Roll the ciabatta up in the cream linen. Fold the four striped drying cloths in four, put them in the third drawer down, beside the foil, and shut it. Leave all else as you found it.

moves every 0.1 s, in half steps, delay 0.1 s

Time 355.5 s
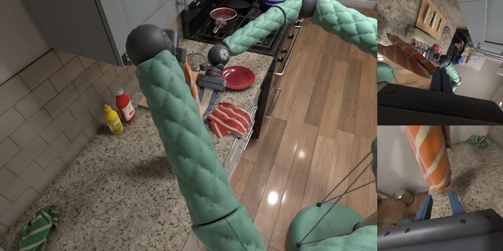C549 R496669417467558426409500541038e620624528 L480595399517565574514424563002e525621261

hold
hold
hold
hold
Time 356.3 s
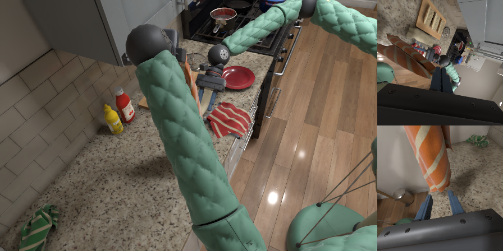C549 R495669418467558426409500541038e620624528 L480595399517565574514424563002e525621261

hold
hold
hold
hold
hold
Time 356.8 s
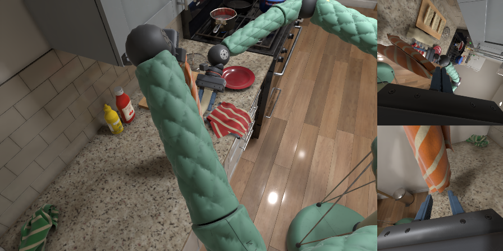C549 R495669418467558426409500541038e620624528 L480596399517565574514424563002e525621261

hold
hold
R513492506500506500500 L504492499
R525486512500514500500 L504488499
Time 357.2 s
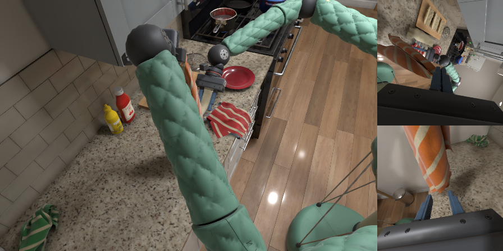C549 R496668418466558426409500542038e621623528 L480595399517565574514424563002e525621261

R544478520502522501500e537458516 L504480501
R557476525502528501500e551436518 L506474502
R560474528500532500500e556430516 L506474500
R555478524502534501500e549436510 L504476499
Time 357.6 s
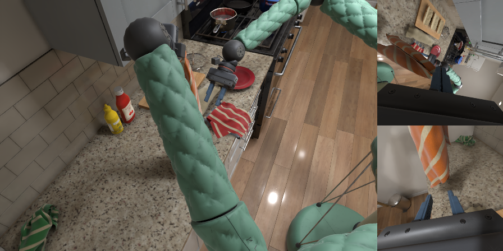C549 R507664423451558435420500560038e634608533 L480591399517565574514424563002e525619262

R544486514504532501500e534442500 L500478500
R534492505507528504500e514444488 L498478499
R525496493515512513500e499454483 L500482500
R523498488521498519500e492472485 L503484499
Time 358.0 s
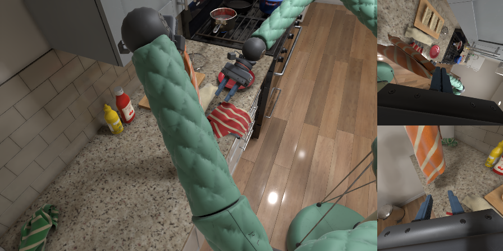C549 R515662424437559449432489572038e642594532 L480587399517565574514424563002e524617264

R521502486526494523500e490492493 L503484497
R521502488526492523500 L503484499
R519504487526492523500 L504482499
R517504487526492523500 L504484501
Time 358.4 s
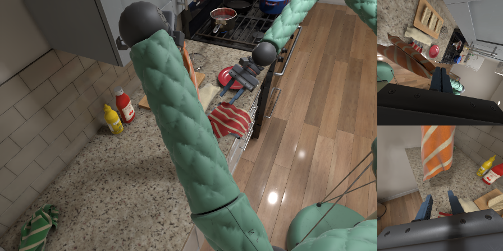C549 R518663422430557456432467565038e642596533 L480584399517565574514424563002e524615265

R515504486526492523500 L504486501
R513504485528492524500 L503486499
R514506483526492523500 L503484497
R512506483526492523500 L504486499
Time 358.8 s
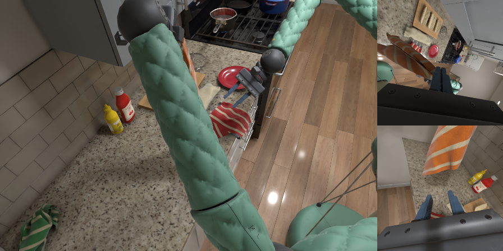C549 R521665419423552463437441550038e640602534 L480581399517565574514424563002e524614266

R511508485526492523500e475520494 L504488499
R509508484526492523500 L503488499
R510508482526492523500 L503486499
R509508484526492523500 L503488499
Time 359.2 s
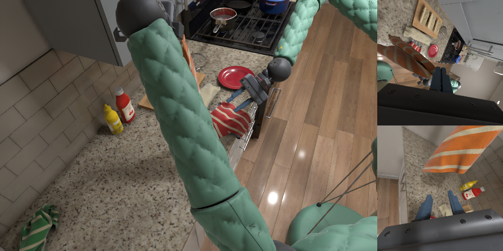C549 R523667416417546468445424535038e637606533 L480579399517565574514424563002e524613267

R507508485526492523500 L503488499
R507508483526492523500 L504488499
R505510483526494523500e470522490 L504488499
R505510483526492525500e470522488 L503488499
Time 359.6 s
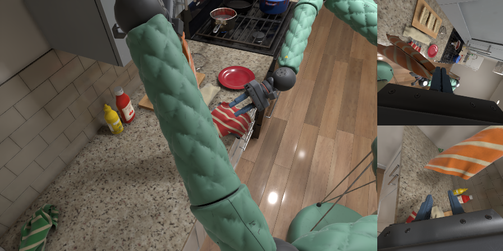C549 R524669413412537471458410515038e632610532 L480578399517565574514424563002e525612267

R505508485524492522500 L503488499
R505508485526494523500 L504488501
R503508484526494523500 L504488501
R503508484526496523500 L504486499
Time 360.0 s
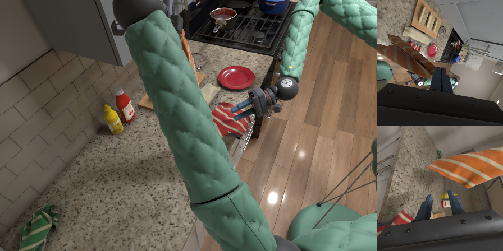C549 R524672409408527472474404494038e627613530 L480576399517565574514424563002e525611268

R502510486526500523500e462514480 L503486499
R501510484528504524500 L503488499
R500508481528504524500 L503488499
R500510481527504521500 L504488499
